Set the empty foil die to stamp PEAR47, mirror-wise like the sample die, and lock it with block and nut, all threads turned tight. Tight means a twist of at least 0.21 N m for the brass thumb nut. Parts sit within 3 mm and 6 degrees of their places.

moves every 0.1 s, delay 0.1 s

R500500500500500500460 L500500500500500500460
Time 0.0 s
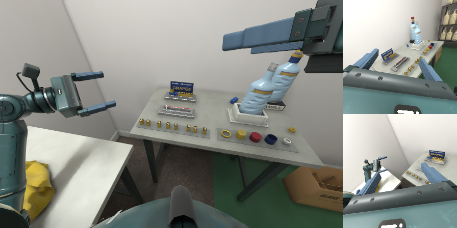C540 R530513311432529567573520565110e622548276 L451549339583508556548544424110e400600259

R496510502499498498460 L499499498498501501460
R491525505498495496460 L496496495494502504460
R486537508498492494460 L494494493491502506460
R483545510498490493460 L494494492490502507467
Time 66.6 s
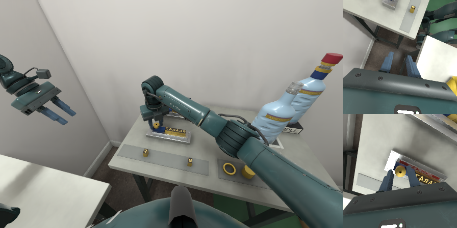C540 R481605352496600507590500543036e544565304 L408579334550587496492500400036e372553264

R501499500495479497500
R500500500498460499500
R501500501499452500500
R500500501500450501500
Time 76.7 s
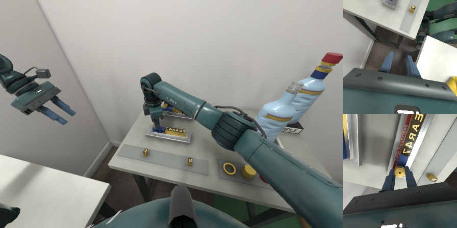C540 R482605352500600501522501402026e540559305 L408579334550587496492500400036e372553264

R499502497500547500510
R499501498499509500509
R499501498499467500500
R500500500500448500500
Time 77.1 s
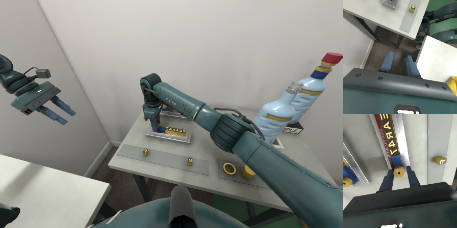C540 R482605352500600500487500401035e539560304 L408578334550587496492500400036e372553264

R500500501500445501500
R500499501500445501500
R500500500500446500500
R500500500500445500500e500498501
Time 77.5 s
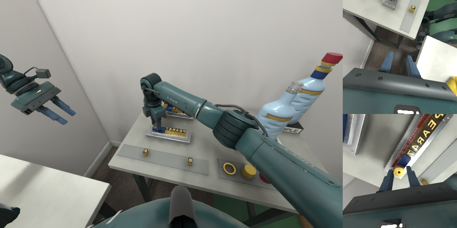C540 R482606352500600500565501424035e540558305 L408578334550587496492500400036e372553264

R500499500499445500500
R500500500499445500500
R500500501500445500500
R500500501500445500500
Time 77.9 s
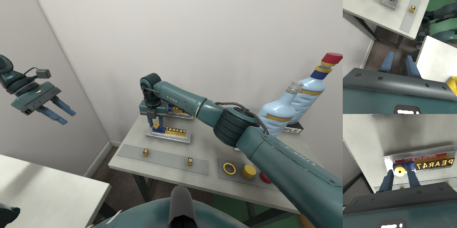C540 R482606352500600500600500497035e540556306 L408579334550587496492500400036e372553264

R500500500500445500500
R500500500500446500500
R500500500499446501500
R500500500499445500500
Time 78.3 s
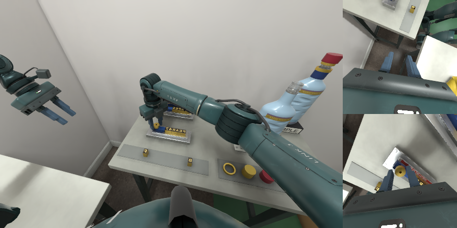C540 R482606352500600500570500572035e541554306 L408579334550587496492500400036e372553264

R500499500500445500500
R500499500500445500500
R500500500500445500500e501500500
R500500500499446500500
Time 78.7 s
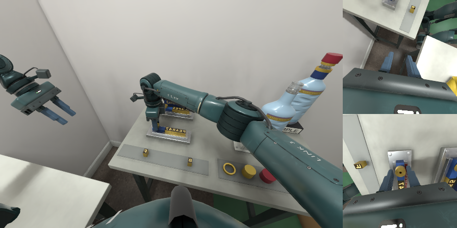C540 R482606352500600501494499600035e542552307 L408579334550587496492500400036e372553264

R500500500499445500500
R500500500500445500500
R500500500500445500500
R500500500499445500500
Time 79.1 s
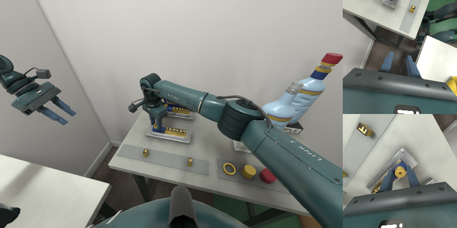C540 R482606352500600501422500562035e542551307 L408579334550587496492500400036e372553264

R500500501499445500500
R500500500500445500500
R500500500500449500500
R500500500500468500500
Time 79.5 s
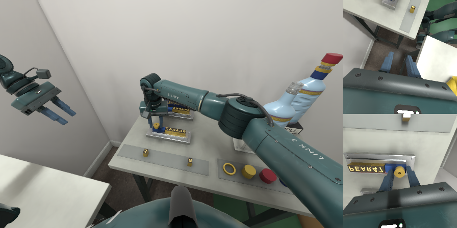C540 R482606352500600500401500484035e542550307 L408579334550587496492500400036e372553264

R500500500
hold
R500500500500500500500
R500500500
R500500500500504500484
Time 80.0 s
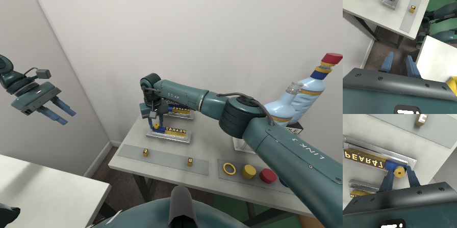C540 R482606352500600501406500466035e542549307 L408579334550587496492500400036e372553264

R500500500500523500500
R500500500500544500500e499505499
R500500500500553500500
R500500500500555500500
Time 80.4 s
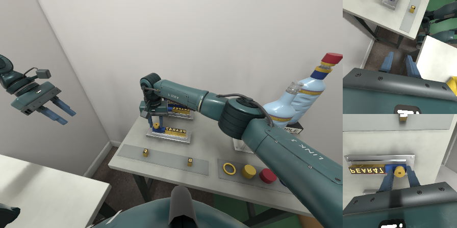C540 R482606352500600500401500510035e542550307 L408579334550587496492500400036e372553264

R500500500500555500500
R500500500500555500500
R500500499501555500500
R500501499501555500500
